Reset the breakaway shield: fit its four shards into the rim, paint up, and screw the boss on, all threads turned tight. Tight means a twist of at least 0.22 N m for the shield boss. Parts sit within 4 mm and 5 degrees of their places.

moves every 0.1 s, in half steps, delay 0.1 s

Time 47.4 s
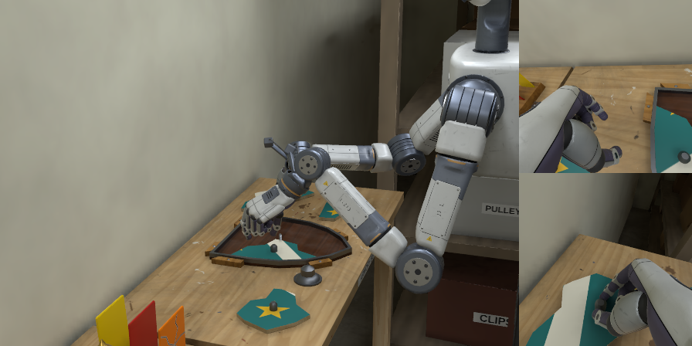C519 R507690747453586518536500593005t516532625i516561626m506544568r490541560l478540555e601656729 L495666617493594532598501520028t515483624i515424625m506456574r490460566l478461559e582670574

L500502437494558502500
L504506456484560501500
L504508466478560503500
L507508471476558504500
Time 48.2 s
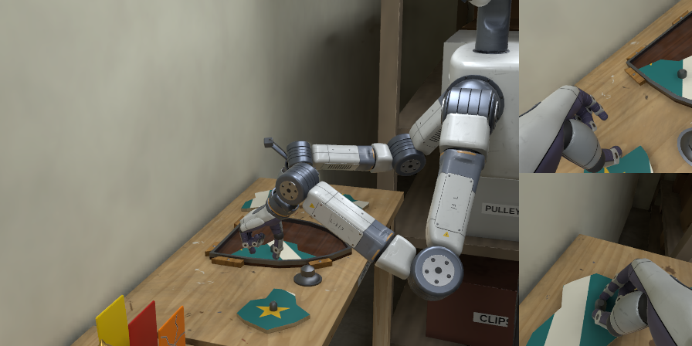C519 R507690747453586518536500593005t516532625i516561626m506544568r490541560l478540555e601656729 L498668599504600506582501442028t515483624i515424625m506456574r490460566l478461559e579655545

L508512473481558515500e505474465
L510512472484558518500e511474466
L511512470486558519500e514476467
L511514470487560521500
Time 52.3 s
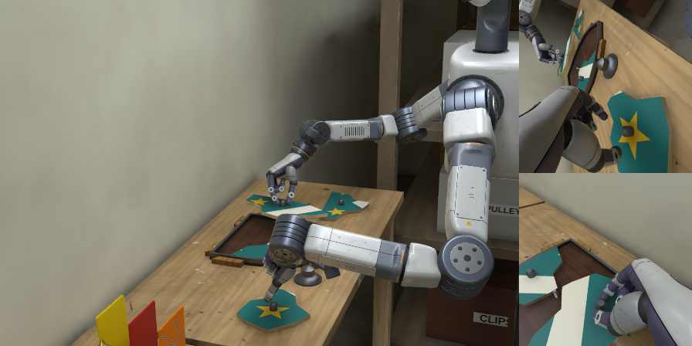C519 R510677692506586450401500488005t515532625i516561626m506544568r490541560l478540555e606642753 L502681580457589516464500407028t515483624i515424625m506456574r490460566l478461559e588646532

R500538478
R503524493
R502510499
hold
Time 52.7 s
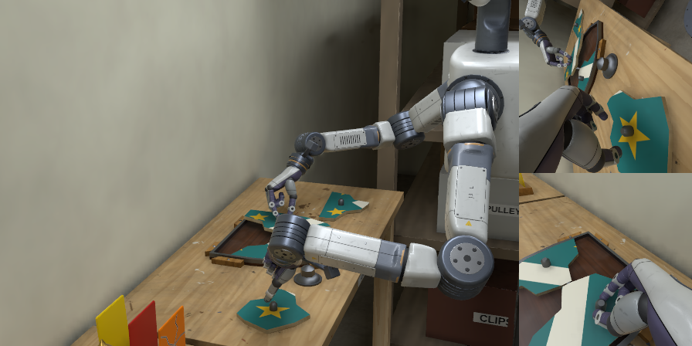C519 R511684688509586450402500482005t515532625i516561626m506544568r490541560l478540555e605644751 L502681580457589517464500407028t515483624i515424625m506456574r490460566l478461559e588646532

hold
hold
R501500502500502500500 L500514500t500495500i500505500
R501500504499504498500 L500528500
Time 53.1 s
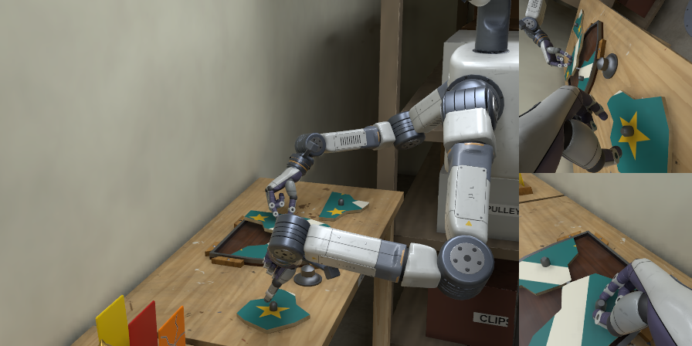C519 R511684688509586450402500483005t515532625i516561626m506544568r490541560l478540555e605644751 L502682580457589517464500407027t515482624i515424625m506456574r490460566l478461559e588646532

R501502504501504497500 L500538500i500505500
R499502503501504497500 L500536500t500496500i500505500
R500504500502504499500 L500528500i500505500
R500506500 L500518500t500497500i500505500
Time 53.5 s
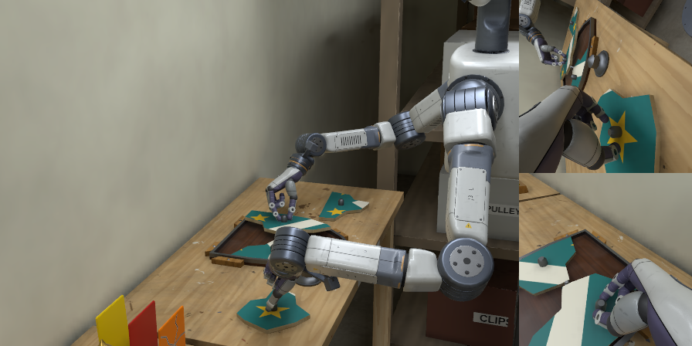C519 R511684688509586450401501486005t515532625i516561626m506544568r490541560l478540555e606644751 L502689580457589517464500407018t515476624i515431625m506456574r490460566l478461559e589648534

R500510500t502506499i501495499r500500501 L500510500t500496500i500505500
R500512500 Lt500496500i500505500
R499512503 Lt500496500i500505500
R497512507500498500500 Lt501496500i501506500
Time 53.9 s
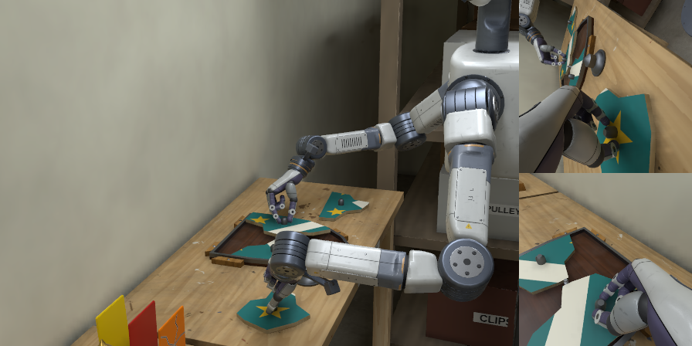C519 R511686689508587451401501486005t516532625i516561626m506544568r490541560l478540555e606645750 L502690580457589517464500407012t515473624i515435626m506456574r490460566l478461559e589649534

R497510507 Lt500496500i501507500
R498506504500498500500 Lt500496500i501508499
R498504501 Lt500496500i501509499
Lt500501500i501508499
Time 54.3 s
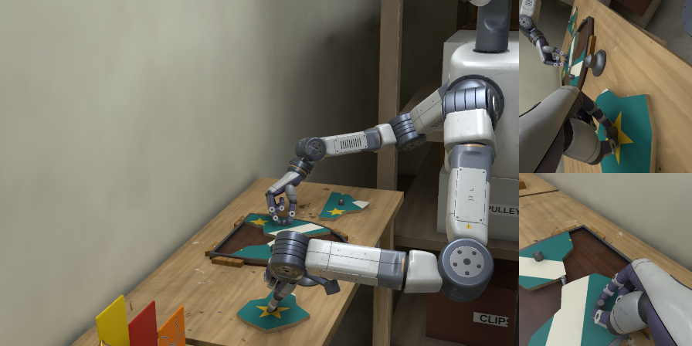C519 R510688690509586451401501485005t517532625i516561626m506544568r490541560l478540555e606645750 L502689580457589517464500407007t515470625i515439626m506456574r490460566l478461559e589649534

Lt500497499i501506498r500500499
Lt500495498i501507497m500500497r500500497l501499498
Lt501491498i501507498
Lm500500497r500500497l501500497
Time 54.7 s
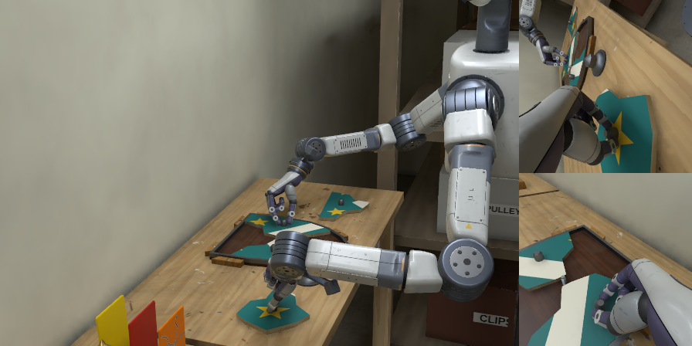C519 R510688690509586451401501485006t517532625i516561626m506544568r490541560l478540555e606645750 L502690580457589517464500407007t515470624i516441626m506456572r490460564l479461558e589649534

R500502500 Lt500493499m500500497r500500497l500500498
Rt500503499i500497499 L501492502m500500497l500500498
R500500500t500499500i500499500 L502472506
Rt500498500i500502500 L508448526500488500500t501494498i501506498m500500498r500499499l500499499
